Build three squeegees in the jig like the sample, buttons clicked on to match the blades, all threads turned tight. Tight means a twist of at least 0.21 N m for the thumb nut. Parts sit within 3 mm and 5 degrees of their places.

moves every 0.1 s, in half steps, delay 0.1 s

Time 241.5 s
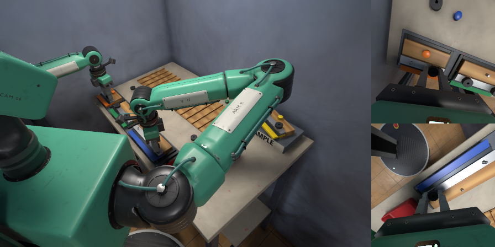C543 R458653380499600500488500599026e549585371 L390653469500600501566501425026e313602416

R502500497500616500500e498492499 L502498497500618500500e506498502
R502500497500618500500 L502498497500618500500
R502500497500618500500e498490499 L502498497500616500500
R502500497500616500500 L502498497500616500500e505498504
R502500497500616500500 L502498497500616500500
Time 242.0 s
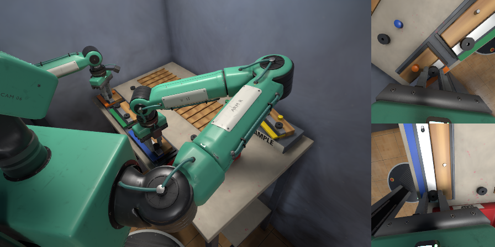C543 R458653381500600500589500546026e549581371 L390653469500600501453501412026e314601416

R501500496499618502500 L502498497500616500500
R501500496500618500500e497490500 L502498497500616500500e503500502
R501500496500616500500 L501498496500616500500
R501500496500616500500 L501498496500616500500
R500500497500616500500e497492500 L501498496500616500500e504500501
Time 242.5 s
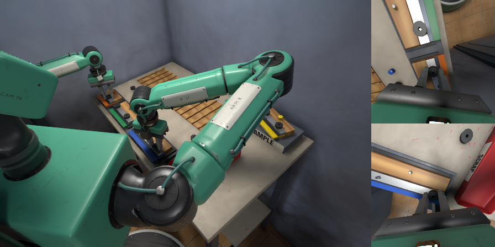C543 R458654381500600500581500442026e548579371 L391653469500600501400500501025e314601417

R500500497500616500500 L501498496500616500500
R500500497502610501500e500488497 L501498496500608500500
R500500497500568500500 L501498496500568500500
R500500497500524500500 L501498496500524500500
hold
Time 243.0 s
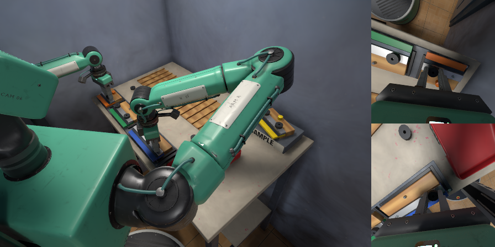C543 R458654380500600500520500402026e547576370 L391653469500600501427499568025e313601416

hold
R500500497500450500510 L500498497500454500510
R500500497500402500500 L500498497500408500500e506498505
R500500497500384500500 L501498498500390500500
R500498500500384500500e504510501 L501498498500390500500
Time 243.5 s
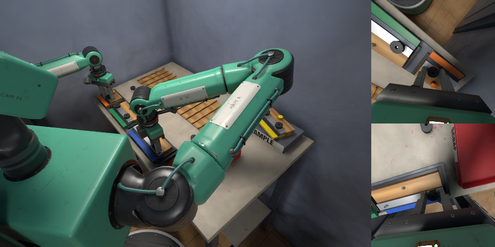C543 R458654380500600499570500429036e548578371 L391653469500600501402499521035e313601416

R500498500500384500500 L500500497500390500500
R500498497502384501500 L500498497500390500500e505498504
R500498497502384501500 L500498497500390500500
R501498498500384500500e503510500 L501496498500390500500
R501500498500384500500 L501498498500390500500
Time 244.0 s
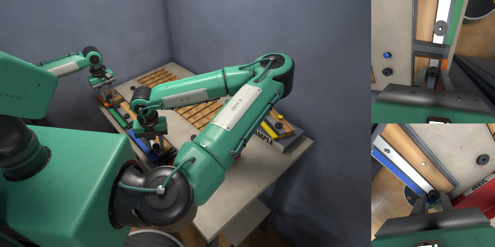C543 R458654380500600500596501530036e549581371 L391653469500600501432501426035e313601416

R500500497500384500500 L500498500500390500500e503498502
R500498497500386500500 L500498497500390500500
R501498498500386500500e503508500 L500496497500390500500
R501500498500384500500 L500498497500392500500
R500498497500384500500 L501498498500390500500
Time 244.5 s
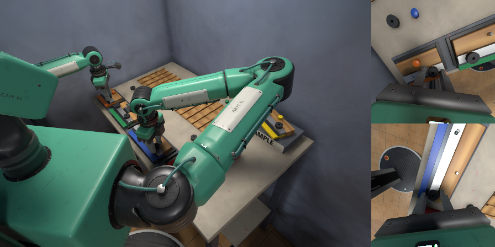C543 R458654380500600499529501596036e549583371 L391653469500600501519501402035e313601416

R500498497500384500500e502508501 L501498498500390500500e506498502
R501500498500384500500 L500498497500390500500
R501500498500384500500 L500498497500390500500
R500498497500384500500e506510499 L500500497500390500500e504502501
R498498499502384501500 L501498498500392500500
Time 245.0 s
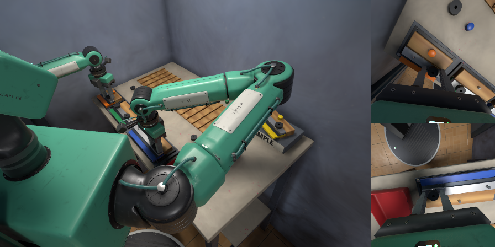C543 R458654380500600499428500569036e549586371 L391653469500600501594501466035e314602417

R498498499500384500500e502506501 L500496497500392500500
R501500498500386500500 L500498497500390500500
R501500498500386500500 L498498499500390500500e503500502
R500498497500384500500 L501498498500390500500
R500498497500400500483e499504502 L501498498500390500500
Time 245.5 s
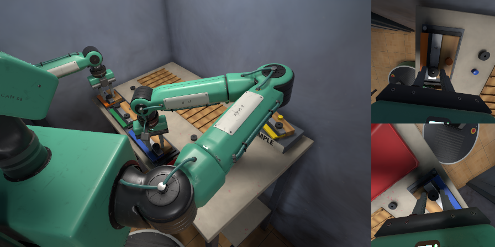C543 R458654380499600499409499458036e550589371 L391653469500600501570500571035e314602417

R500498497501480498500 L500498497500390500500
R500500497501566498500 L500498497500406500483
R501500498500606500500e498494499 L500498497500486500500
R501500498500614500500 L501498498500570500500e502494501
R501500498500614500500 L501498498500610500500
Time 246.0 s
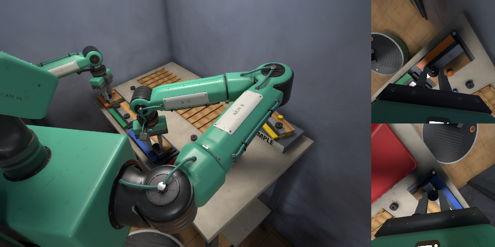C543 R458654380499600499400500504027e550587371 L391653469500600501542500591027e314602417

R501500498500612500500 L501498498500618500500
R501500498500614500500e501490498 L501498498501618498500
R501500498500614500500 L501498498501616498500
R501500498500614500500 L501498498500616500500e502496501
R501500498500614500500 L501498498500618500500
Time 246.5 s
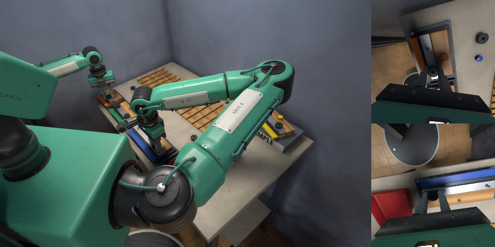C543 R458654380499600500456500590027e550585371 L391653469499600501600501503027e314602417

R501500498500614500500e494490501 L501498498500618500500
R501500498500612500500 L501498498500618500500
R501500498500612500500 L501498498498618499500e502498501
R501500498500614500500 L501498498498618499500
R501500498500614500500e497490500 L501498498500616500500
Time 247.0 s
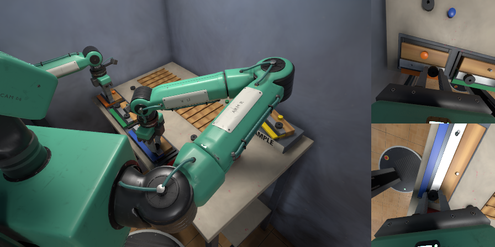C543 R458654380499600500548500588027e549584371 L391653469499600501557501418027e314601417

R501500498500614500500 L501500498500616500500
R501498498500614500500e498488499 L501498498498618499500e503500502
R501498498500614500500 L501498498498618499500
R501498498500616500500 L501498498500618500500
R501498498500608500500e498490499 L501498498500612500500e503498502
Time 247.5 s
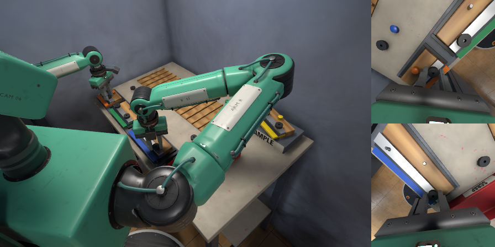C543 R458654380499600500600500490026e549581371 L391653469500600501443500418026e314602417

R501498498500568500500 L501498498500570500500
R501498498500528500500
L501498498501506498492
hold
R501498498500502500490
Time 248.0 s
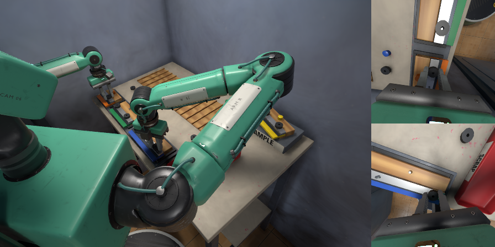C543 R458654380499600500592500461027e548579371 L391653469500600501421500439025e314601417

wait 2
R501500498500546500500 L501498498500550500500
R501500498500584500500 L501498498500592500500
R501498498500562500490 L501498498501570498500
R501498498500524500500
L503498500500508500500
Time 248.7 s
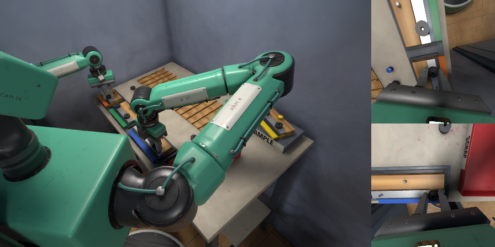C543 R458654380499600499570500429027e548579371 L390653469500600501403500477026e313602416

hold
hold
hold
L501498498500500500500
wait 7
L501498498500500500510
L501498498500500500509
